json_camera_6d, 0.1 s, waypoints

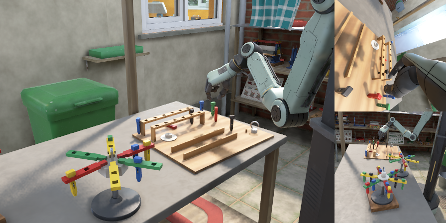R 219 -67 1398, -4 69 72, -100 4 -9, 11, tips 19 35 149, 21 77 150, 8 52 90, -13 48 79. Base. Camera 582, -2 -94 -34
{"arm": {"position": [0.219, -0.067, 1.398], "rotation": [0.089, 0.718, -0.690, -0.995, 0.036, -0.090], "gripper": 0.011, "thumb": [0.019, 0.035, 0.149], "index": [0.021, 0.077, 0.150], "middle": [0.008, 0.052, 0.090], "ring": [-0.013, 0.048, 0.079]}, "base": [0.000, 0.000, 0.000]}

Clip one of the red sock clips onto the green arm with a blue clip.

{"arm": {"position": [0.233, -0.066, 1.442], "rotation": [-0.015, 0.713, -0.701, -1.000, 0.007, 0.029], "gripper": 0.011, "thumb": [0.019, 0.036, 0.148], "index": [0.021, 0.077, 0.150], "middle": [0.008, 0.053, 0.089], "ring": [-0.013, 0.048, 0.079]}, "base": [0.000, 0.000, 0.000]}
